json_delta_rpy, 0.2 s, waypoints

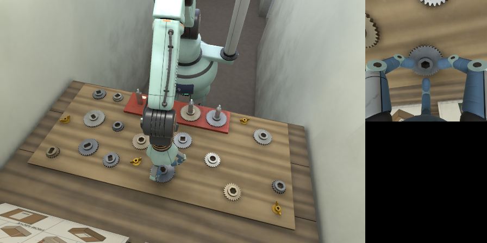R 514 62 50, 1 0 -100, 64 76 0, 46, tips 0 -31 133, 27 16 132, -27 15 133. Base. Camera 805 176 730, -58 -11 -81, -24 97 3

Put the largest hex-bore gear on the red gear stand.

{"arm": {"position": {"x": 5.5, "y": -3.4, "z": -16.0}, "grip": 0.29, "thumb": {"thumb_x": 0.0, "thumb_y": 4.0, "thumb_z": 0.0}, "index": {"index_x": -4.0, "index_y": -2.0, "index_z": 0.0}, "middle": {"middle_x": 4.0, "middle_y": -3.0, "middle_z": 0.0}}, "base": {"forward": -0.1, "left": -0.2, "turn_left": 0.0}}
